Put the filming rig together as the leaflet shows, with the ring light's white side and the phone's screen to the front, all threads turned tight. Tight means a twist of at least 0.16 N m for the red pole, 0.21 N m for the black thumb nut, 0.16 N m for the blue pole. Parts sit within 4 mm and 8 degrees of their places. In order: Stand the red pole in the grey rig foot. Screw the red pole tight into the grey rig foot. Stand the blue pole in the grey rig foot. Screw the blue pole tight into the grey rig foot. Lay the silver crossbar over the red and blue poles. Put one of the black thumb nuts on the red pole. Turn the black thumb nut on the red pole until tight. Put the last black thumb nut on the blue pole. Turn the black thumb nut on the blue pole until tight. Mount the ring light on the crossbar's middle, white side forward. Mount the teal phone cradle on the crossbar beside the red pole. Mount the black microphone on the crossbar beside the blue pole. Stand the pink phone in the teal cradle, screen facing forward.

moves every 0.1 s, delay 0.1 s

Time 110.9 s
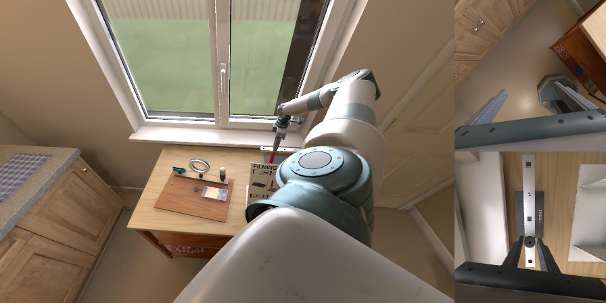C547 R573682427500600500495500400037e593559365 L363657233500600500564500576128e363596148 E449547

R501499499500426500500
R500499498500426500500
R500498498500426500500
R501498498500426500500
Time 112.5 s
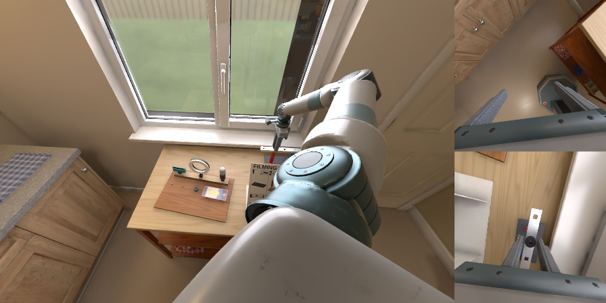C547 R573682427500600500483500599037e594559365 L363657233500600500565500576128e363596148 E449547

R500499499501429500500
R500499499501446500500
R500499498501471500463
R501498498500508500500
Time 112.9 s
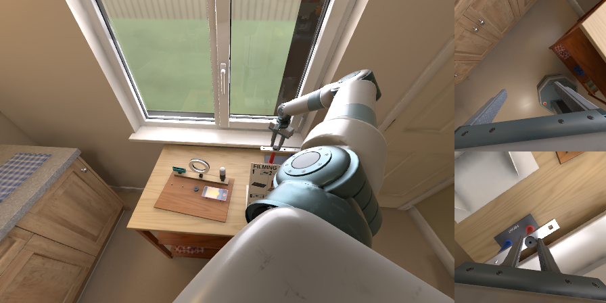C547 R573682427500600500426500568028e594559365 L363657233500600500565500576128e363596148 E449547

R501498498500540500500
R501498498500562500500
R501498498500572500500
R501498498500574500500
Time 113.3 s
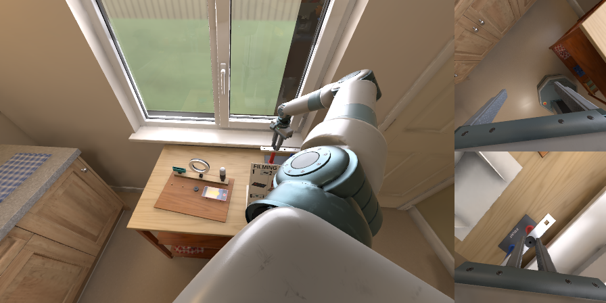C547 R573682427500600500472500596028e594559365 L363657233500600500565500576128e363596148 E449547

R501498498500575500500
R501498498500575500500
R501498498500575500500
R501498498500575500500
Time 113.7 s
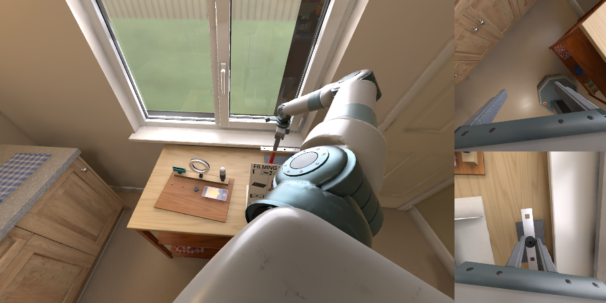C547 R573682427500600500554500584028e594559365 L363657233500600500565500576128e363596148 E449547

R501498498500575500500
R501498498500575500500
R501498498500575500500
R501498498500575500500
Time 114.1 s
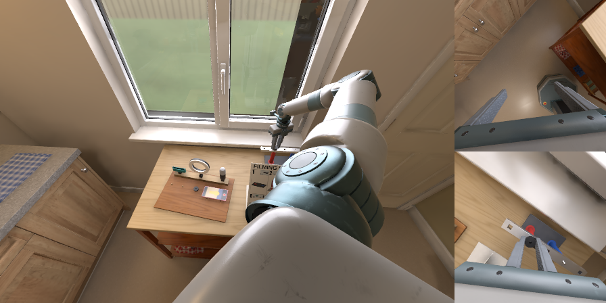C547 R573682427500600500599500515028e594560365 L363657233500600500565500576128e363596148 E449547

R501498498500575500500
R501498498500575500500
R501498498500575500500
R501498498500575500500
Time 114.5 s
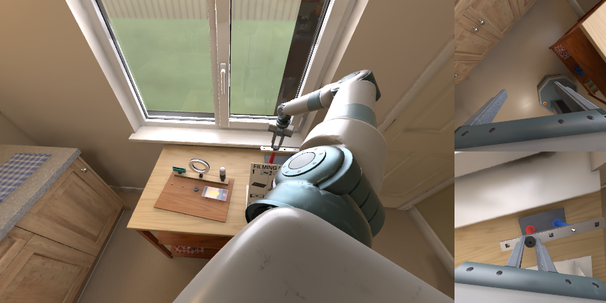C547 R573682427500600500576500436028e594560365 L363657233500600500564500576128e363596148 E449547

R501498498500575500500
R501498498500574500500
R501499498500574500500
R501499498500575500500
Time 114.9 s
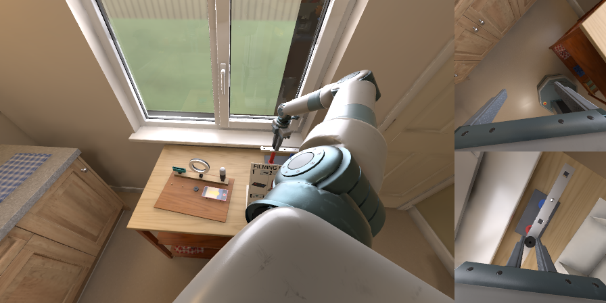C547 R573682427500600500503500400028e594560365 L363657233500600500564500576128e363596148 E449547

R500499498500575500500
R500499498500573500500
R500499498500556500500
R501498498500533500500
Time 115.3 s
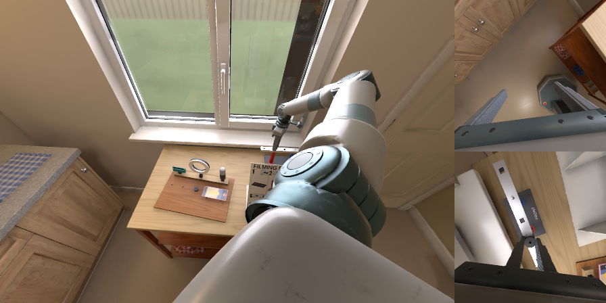C547 R573682427500600500429500429028e594560365 L363657233500600500565500576128e363596148 E449547

hold
hold
hold
hold
R501498498500499500510
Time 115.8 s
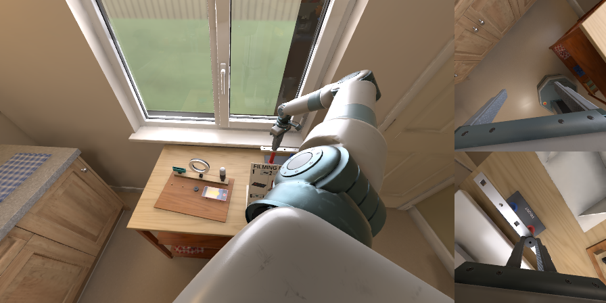C547 R573682427500600500422500438028e594560365 L363657233500600500565500576128e363596148 E449547

R501498498500494500509
R500498498500474500500
R499499499500452500500
R499499499500435500500
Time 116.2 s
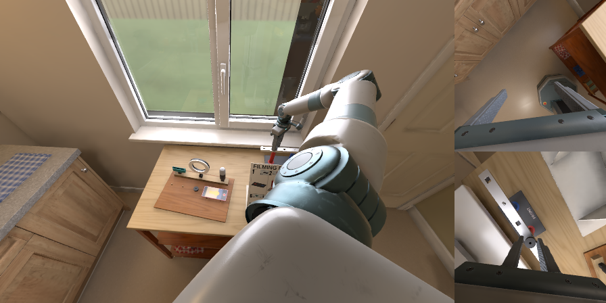C547 R573682427500600500438500422037e594560365 L363657233500600500564500576128e363596148 E449547

R500499499500429500500
R500499499500427500500
R500499499500426500500
R500498498500426500500
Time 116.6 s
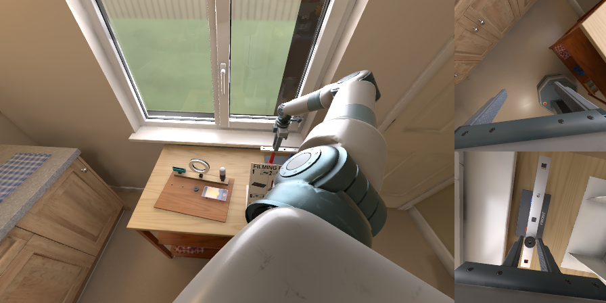C547 R573682427500600500514500401037e594560365 L363657233500600500565500576128e363596148 E449547

R500498498500426500500
R500498498500426500500
R500499499500426500500
R500499499500426500500
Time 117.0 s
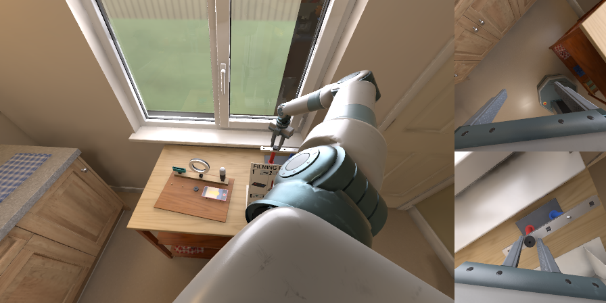C547 R573682427500600500583500445037e594560365 L363657233500600500565500576128e363596148 E449547

R500499499500426500500
R500498499500425500500
R500498499500425500500
R501498499500426500500
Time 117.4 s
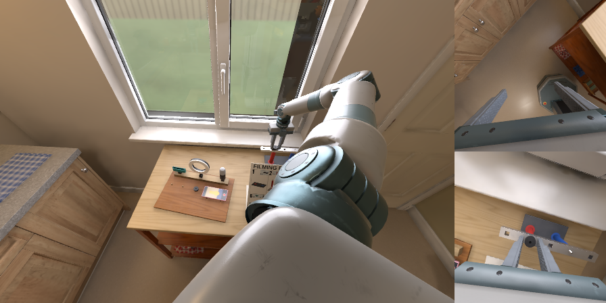C547 R573682427500600500597500526037e594560365 L363657233500600500564500576128e363596148 E449547

R501499499500426500500
R501499499500426500500
R500499499500426500500
R500498498500426500500
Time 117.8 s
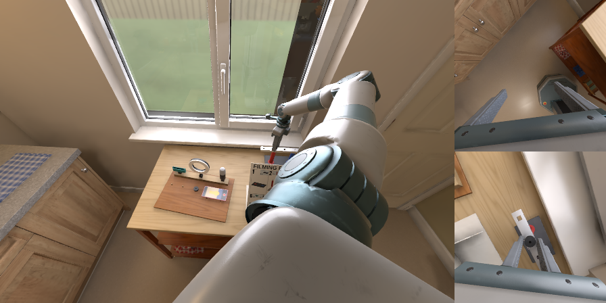C547 R573682427500600500545500589037e594560365 L363657233500600500564500576128e363596148 E449547

R500498498500426500500
R500498498501426500500
R500499499501426500500
R500499499500428500500
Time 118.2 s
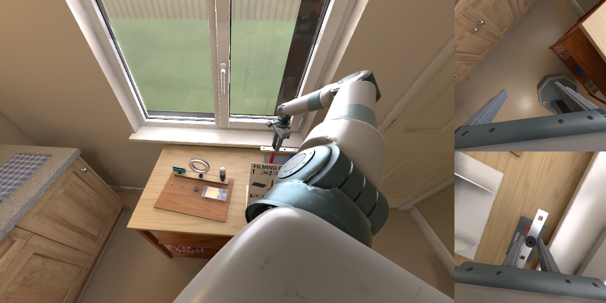C547 R573682427500600500463500593037e594560365 L363657233500600500565500576128e363596148 E449547

R500499499500446500500
R500499499500470500464
R500498498500508500500
R501498498500540500500
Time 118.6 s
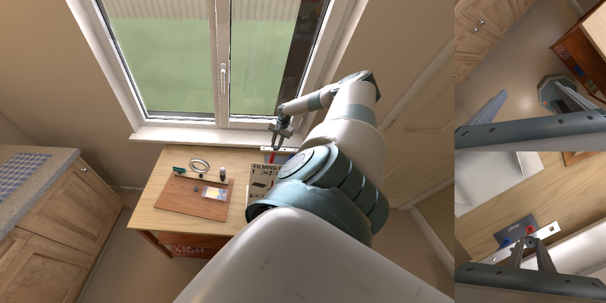C547 R573682427500600500427500569028e594560365 L363657233500600500564500576128e363596148 E449547

R501498498500563500500
R501498498500572500500
R501498498500574500500
R501498498500574500500
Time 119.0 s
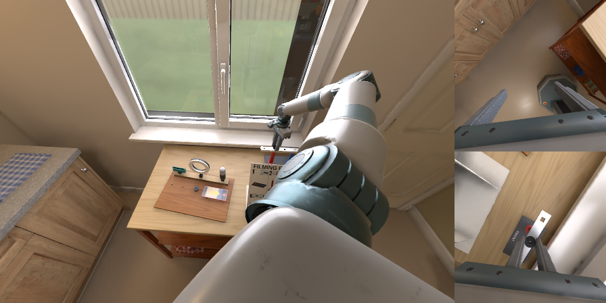C547 R573682427500600500493500600028e594560365 L363657233500600500565500576128e363596148 E449547

R501498498500575500500
R501498498500575500500
R501498498500575500500
R501498498500575500500
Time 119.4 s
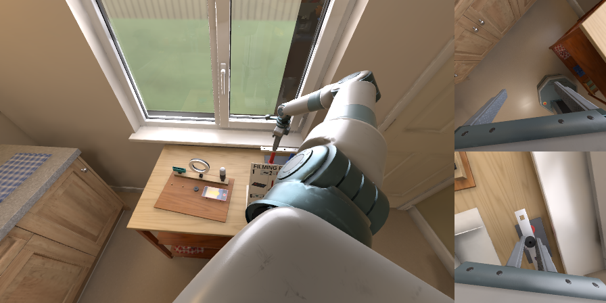C547 R573682427500600500570500571028e594560365 L363657233500600500565500576128e363596148 E449547

R501498498500575500500
R501498498500575499500
R501498498500574499500
R501498498500574500500
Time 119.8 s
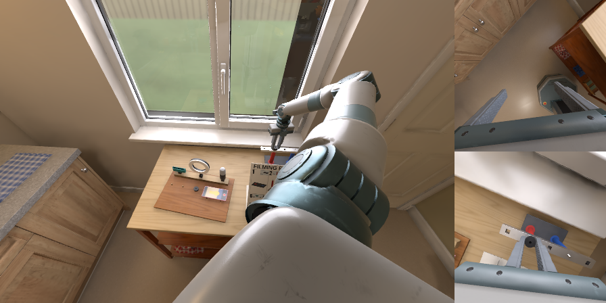C547 R573682427500600500600500494028e594560365 L363657233500600500565500576128e363596148 E449547

R501498498500575500500
R501498498500575500500
R501498498499575500500
R501499498499575500500
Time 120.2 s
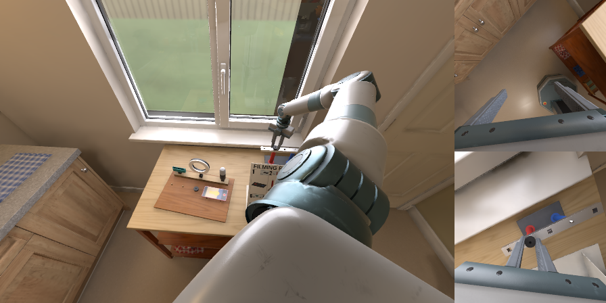C547 R573682427500600500562500421028e594560365 L363657233500600500564500576128e363596148 E449547

R501499498499575500500
R501499498500575500500
R501499498499574500500
R501499498499574500500
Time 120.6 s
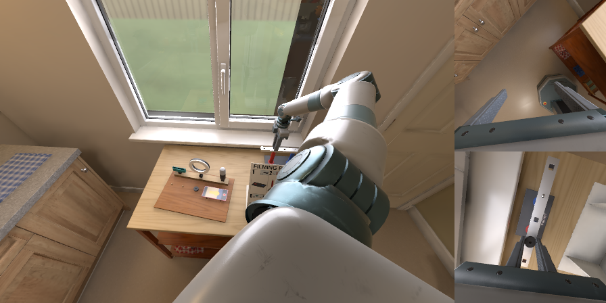C547 R573682427500600500481500402028e594560365 L363657233500600500565500576128e363596148 E449547

R501499498499573500500
R501499498500556500500
R501499498500533500500
hold
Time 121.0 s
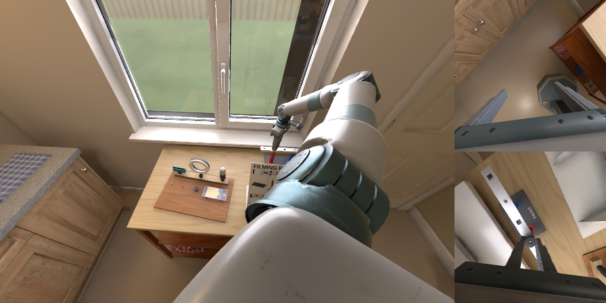C547 R573682427500600500424500435028e594560365 L363657233500600500565500576128e363596148 E449547

hold
hold
hold
R501498498499499500510
R501498498499494500509
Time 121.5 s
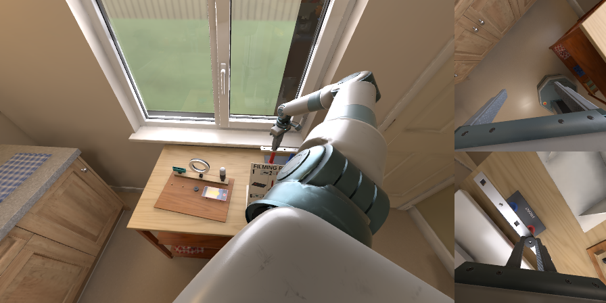C547 R573682427500600500422500438028e594560365 L363657233500600500565500576128e363596148 E449547

R500498498500474500500
R499499499500451501500
R499499498500433500500
R500499499500426500500
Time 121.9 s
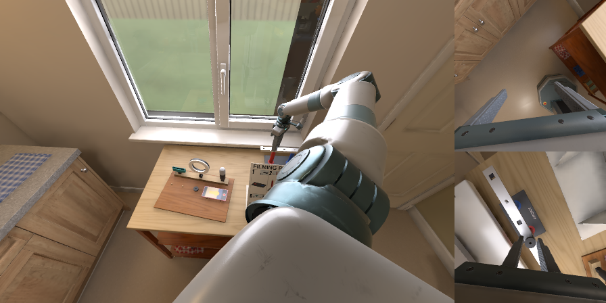C547 R573682427500600500446500416037e594561365 L363657233500600500564500576128e363596148 E449547

R500499498500425500500
R500499499500425500500
R500498499500424500500
R500498499500424500500
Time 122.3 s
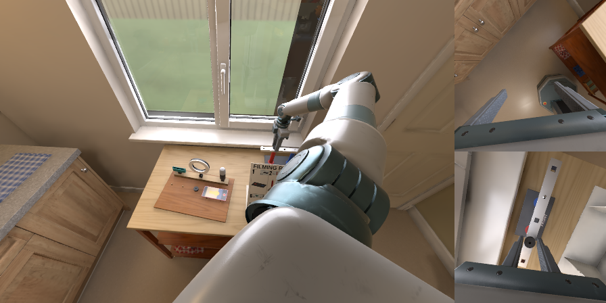C547 R573682427500600500527499404037e594561365 L363657233500600500564500576128e363596148 E449547

R500498498500424500500
R500499498500424500500
R500499498500424500500
R500499499500424500500
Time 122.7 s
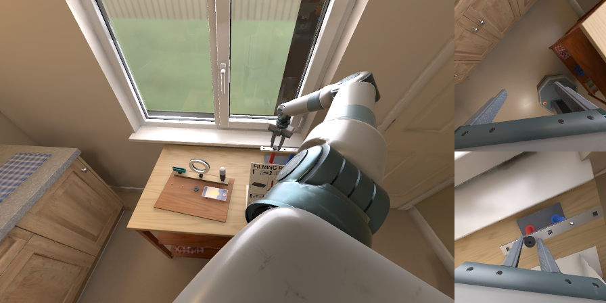C547 R573682427501600500591499459037e594561365 L363657233500600500565500576128e363596148 E449547

R500498499500424500500
R501498499500424500500
R501498499500424500500
R501499499500425500500
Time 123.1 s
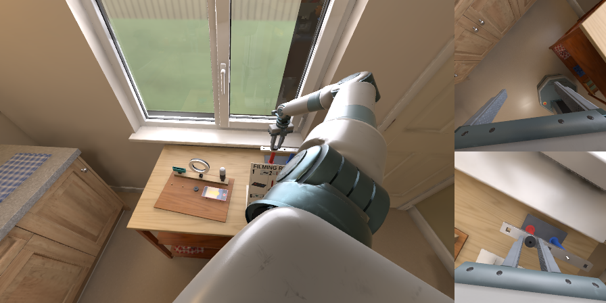C547 R573682427500600500591500542037e594560365 L363657233500600500565500576128e363596148 E449547

R500499499500426500500
R500499498500427500500
R500498498500427500500
R500498498500427500500
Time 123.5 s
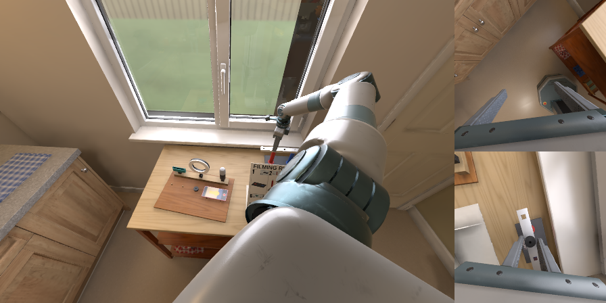C547 R573682427500600500529500596037e594561365 L363657233500600500565500576128e363596148 E449547

R500498499500428500500
R500499499500429500500
R500499499501444500500
R500499499501465501485
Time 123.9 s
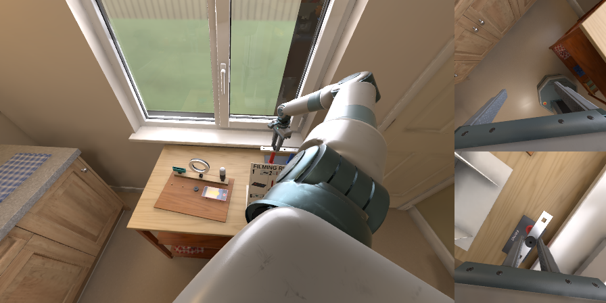C547 R573682427500600500450500587037e594561365 L363657233500600500565500576128e363596148 E449547

R500498499500500500500
R501498498500533500500
R500498498500558500500
R500499498500569500500
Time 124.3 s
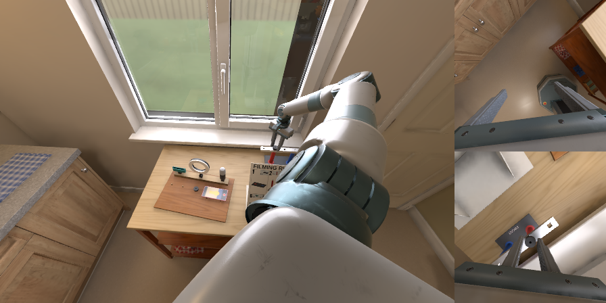C547 R573682427500600500451500587031e594560365 L363657233500600500565500576128e363596148 E449547

R501499498500572500500
R501499498500573500500
R501499498500573500491
R501499498500573500500
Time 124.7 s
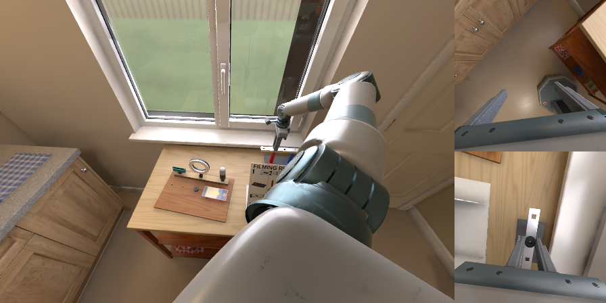C547 R573682427500600500530500595028e594561365 L363657233500600500565500576128e363596148 E449547

R501499498500573500500
R501499498500573500500
R501499498500573500500
R501499498500573500500
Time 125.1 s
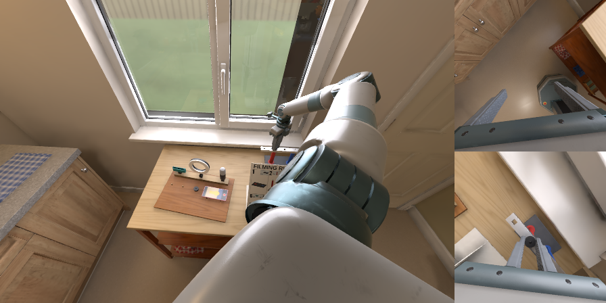C547 R573682427500600500591500542028e594561365 L363657233500600500564500576128e363596148 E449547

R501499498500572500500
R501499498500572500500
R501499498500573500500
R501499498500573500500
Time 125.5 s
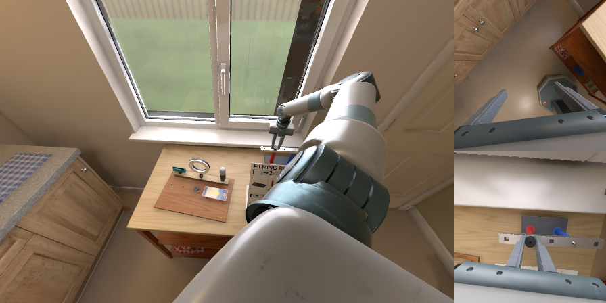C547 R573682427500600500593500462028e594561365 L363657233500600500565500576128e363596148 E449547

R501499498499573500500
R501499498499573500500
R501499498499573500500
R501499498500573500500
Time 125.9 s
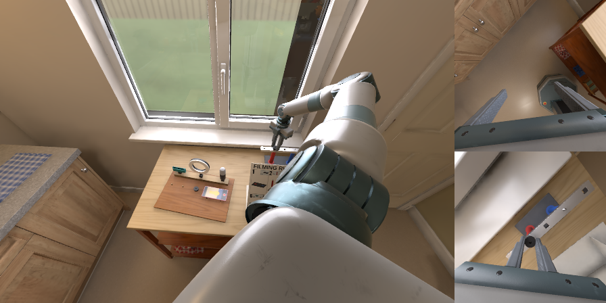C547 R573682427500600500535500406028e594561365 L363657233500600500565500576128e363596148 E449547

R501499498500573499500
R501499498500573499500
R500499498500557500500
R500499498500536500500
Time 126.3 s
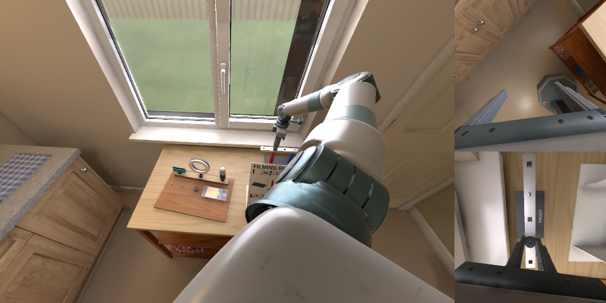C547 R573682427500600500456500410028e594561365 L363657233500600500564500576128e363596148 E449547

hold
hold
hold
hold
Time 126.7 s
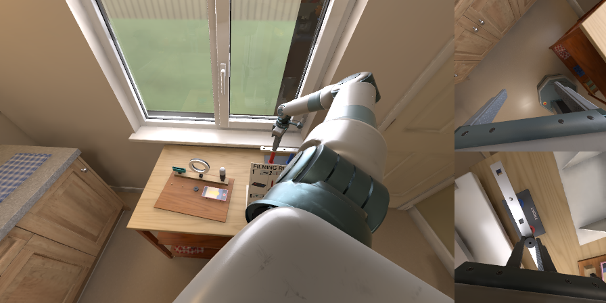C547 R573682427500600500439500421028e594561365 L363657233500600500564500576128e363596148 E449547

hold
R500499499500502500513
hold
hold
hold
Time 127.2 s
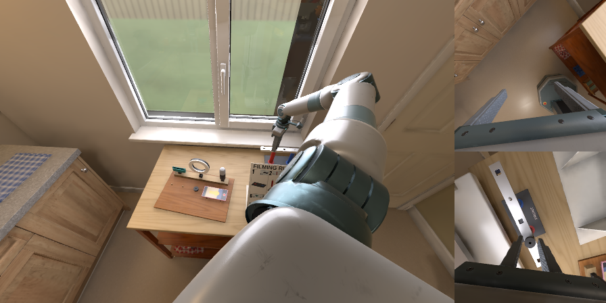C547 R573683427500600500438500421041e594561365 L363657233500600500564500576128e363596148 E449547

hold
R500490498
R498478497500499500500
R483468491500490500500
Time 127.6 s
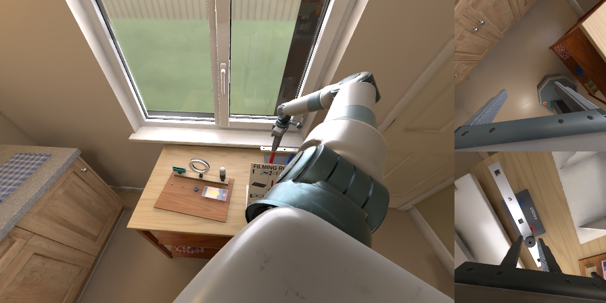C547 R573681427500600500438500422041e594559364 L363657233500600500565500576128e363596148 E449547

R463464482500478500500
R441467472500466501500
R428472467500459501500
R422476464500456500500
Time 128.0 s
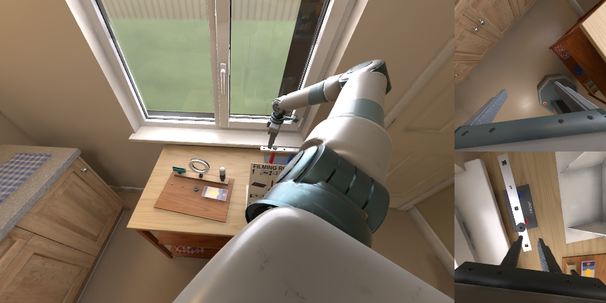C547 R557670421500600500465500406041e596552364 L363657233500600500564500576128e363596148 E449547

R421479463500454500500
R420482463500454500500
R420484463499453501500
R419488463499453501500
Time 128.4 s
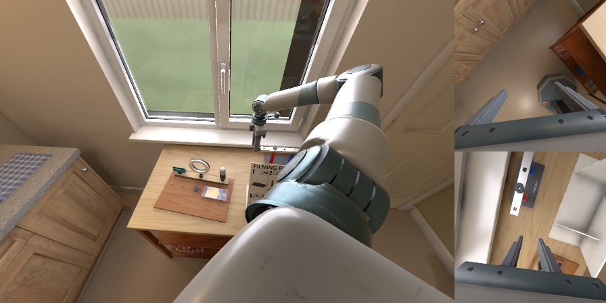C547 R531664409500600500517500401041e593558366 L363657233500600500565500576128e363596148 E449547

R418491462499453501500
R418496462500453500500
R418500462500454500500
R418504462500454500500e442556513
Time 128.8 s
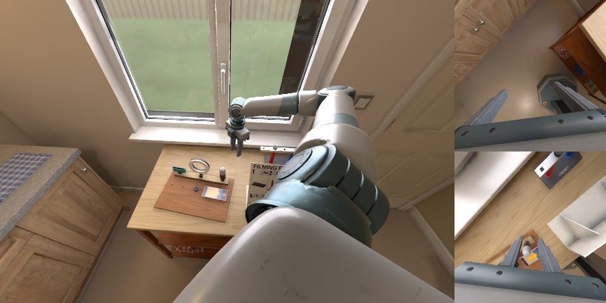C547 R504663398500600499565499424041e582576370 L363657233500600500565500576128e363596148 E449547

R418507463500454500500
R420514463500454500500
R422521464500455501500
R427534466500458501500
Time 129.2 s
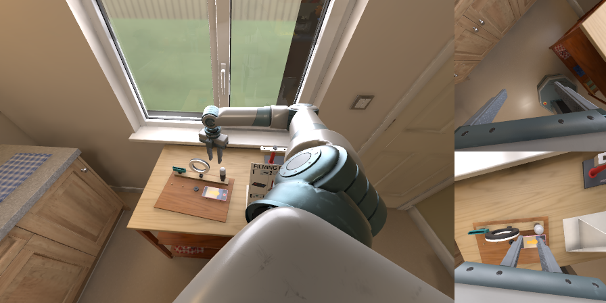C547 R477667387501600499595499467041e560593374 L363657233500600500565500576128e363596148 E449547

R434546469500462501500
R447561475501469500500
R461572481501477500500e454537485
R476572488501485501500
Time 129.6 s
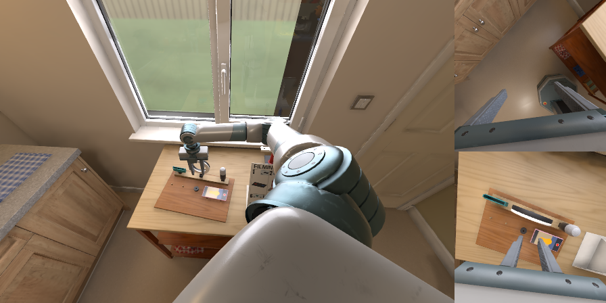C547 R457685379501600499600499506041e541607371 L364657233500600500565500576128e364596148 E449547

R488565493
R496546497
R500528499500499501500
hold
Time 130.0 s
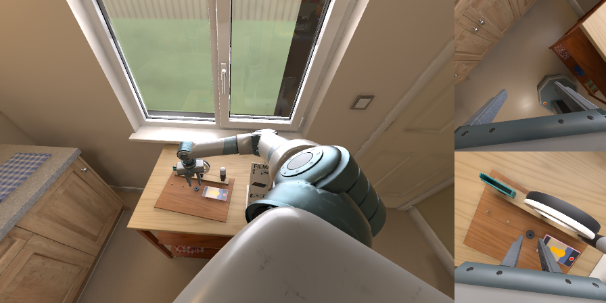C547 R454702377501600500599499513041e536614367 L364657233500600500565500576128e364596148 E449547

hold
hold
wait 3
R502500500
R502502500
